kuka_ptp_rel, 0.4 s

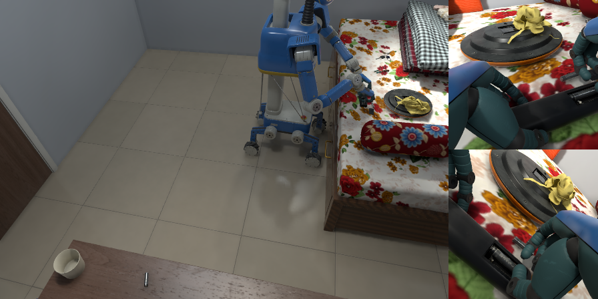R joints 13 17 -38 110 -4 -77 41, 504 -47 20, 6 1 -100, 99 9 6, 3, tips 18 33 107, 18 60 108, 6 43 74. L joints 21 49 -55 111 15 -36 89, 490 63 13, 3 -61 -79, -100 -4 -1, 27, tips 19 -17 124, 16 -73 125, 6 -46 63. Torso joints 373. Base. Camera 191 -1914 1429, -25 64 -73, 95 30 -6

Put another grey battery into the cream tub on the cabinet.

R: PTP_REL {A1 0.44, A2 -0.23, A3 0.43, A4 0.08, A5 1.23, A6 -1.40, A7 -0.51}
R: GRIP(11.6)
R: SET_thumb({thumb_x 0.1, thumb_y -0.9, thumb_z -0.8})
R: SET_index({index_x -0.5, index_y 1.4, index_z 0.0})
L: PTP_REL {A1 -0.09, A2 0.02, A3 0.05, A4 0.15, A5 -0.13, A6 -0.07, A7 0.03}
L: GRIP(12.2)
